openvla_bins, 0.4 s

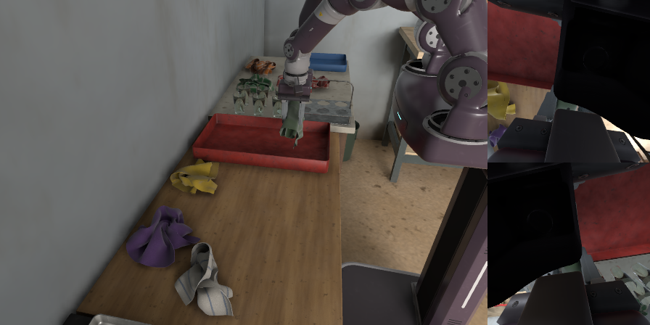R 180 -201 1187, 1 84 55, -98 -11 18, 41. L 156 -138 1091, 1 83 55, 98 11 -19, 40. Base. Camera 1419, -2 -84 -55

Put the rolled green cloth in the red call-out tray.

128 128 128 128 128 128 84 128 128 128 128 128 128 83 128 114 128
